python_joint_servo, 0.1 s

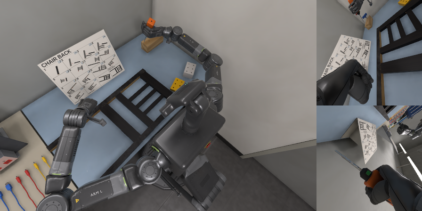R joints 70 60 -50 76 -24 33 -4, 698 -342 269, 96 10 25, -7 99 -15, 0, tips 15 40 119, 21 54 121, 4 43 121, -11 47 119, -29 60 109. L joints 110 69 -89 120 89 -60 -7, 476 236 153, 21 14 -97, -57 82 -1, 0, tips 21 -44 80, 18 -47 124, 6 -44 75, -10 -41 66, -22 -39 60. Torso joints 198. Base. Camera 35 244 930, 26 -34 -90, -70 -71 7
right.servo_j([1.228, 1.039, -0.875, 1.333, -0.417, 0.568, -0.074])
right.gripper.move(0.000)
right.move_thumb(0.015, 0.040, 0.119)
right.move_index(0.021, 0.054, 0.121)
right.move_middle(0.004, 0.043, 0.121)
right.move_ring(-0.011, 0.047, 0.119)
right.move_little(-0.029, 0.060, 0.109)
left.servo_j([1.915, 1.212, -1.552, 2.089, 1.551, -1.041, -0.121])
left.gripper.move(0.000)
left.move_thumb(0.021, -0.044, 0.080)
left.move_index(0.018, -0.047, 0.124)
left.move_middle(0.006, -0.044, 0.075)
left.move_ring(-0.010, -0.041, 0.066)
left.move_little(-0.022, -0.039, 0.060)
torso.move(0.198)
base.move(0.000, 0.000, 0.000)

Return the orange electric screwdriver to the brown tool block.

right.servo_j([1.331, 1.059, -1.005, 1.303, -0.490, 0.470, 0.111])
right.move_thumb(0.017, 0.070, 0.103)
right.move_index(0.020, 0.038, 0.114)
right.move_middle(0.005, 0.038, 0.118)
right.move_ring(-0.011, 0.046, 0.119)
right.move_little(-0.028, 0.057, 0.109)
left.move_thumb(0.021, -0.044, 0.081)
left.move_index(0.017, -0.048, 0.124)
left.move_little(-0.023, -0.039, 0.061)
